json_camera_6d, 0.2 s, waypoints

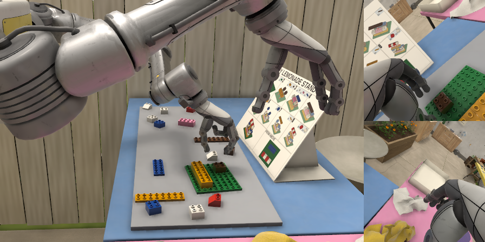R 188 -28 645, -2 94 34, 100 -1 9, 104, tips 9 -10 133, 25 112 135, 7 113 135, -11 113 131. L 105 82 1126, -2 94 34, -100 -3 1, 42, tips 14 -22 134, 26 -80 135, 7 -80 135, -11 -43 71. Base. Camera 538, 2 -94 -34
{"right": {"position": [0.188, -0.028, 0.645], "rotation": [-0.083, -0.340, 0.937, 0.996, -0.006, 0.087], "gripper": 0.104, "thumb": [0.009, -0.010, 0.133], "index": [0.025, 0.112, 0.135], "middle": [0.007, 0.113, 0.135], "ring": [-0.011, 0.113, 0.131]}, "left": {"position": [0.105, 0.082, 1.126], "rotation": [-0.023, 0.339, -0.941, -0.999, -0.030, 0.014], "gripper": 0.042, "thumb": [0.014, -0.022, 0.134], "index": [0.026, -0.080, 0.135], "middle": [0.007, -0.080, 0.135], "ring": [-0.011, -0.043, 0.071]}, "base": [0.000, 0.000, 0.000]}

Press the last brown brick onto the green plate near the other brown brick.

{"right": {"position": [0.188, -0.027, 0.644], "rotation": [-0.083, -0.339, 0.937, 0.996, -0.006, 0.086], "gripper": 0.104, "thumb": [0.009, -0.010, 0.133], "index": [0.025, 0.112, 0.135], "middle": [0.007, 0.113, 0.135], "ring": [-0.011, 0.113, 0.131]}, "left": {"position": [0.125, 0.065, 1.173], "rotation": [-0.155, 0.333, -0.930, -0.988, -0.075, 0.137], "gripper": 0.042, "thumb": [0.014, -0.021, 0.134], "index": [0.026, -0.080, 0.135], "middle": [0.007, -0.080, 0.135], "ring": [-0.011, -0.043, 0.071]}, "base": [0.000, -0.001, 0.000]}
